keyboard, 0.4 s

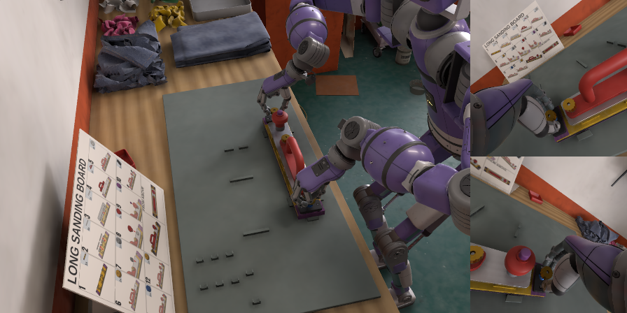R 66 851 1074, 0 100 0, -99 0 15, 26, tips 10 26 123, 25 66 125, 7 68 125, -10 42 56. L 132 852 715, 0 100 1, 97 -1 25, 25, tips 21 -26 124, 24 -68 126, 5 -65 124, -10 -42 56. Base. Camera 915, -5 70 72, 100 7 0

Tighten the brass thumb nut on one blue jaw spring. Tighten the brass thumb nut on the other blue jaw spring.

R> z11 thumb 3 0 0 index -1 0 0 middle 0 -1 0 ring 0 -1 5 L> q15 z8 thumb -3 -1 1 index 0 2 -1 middle 0 -1 1 ring 0 1 5
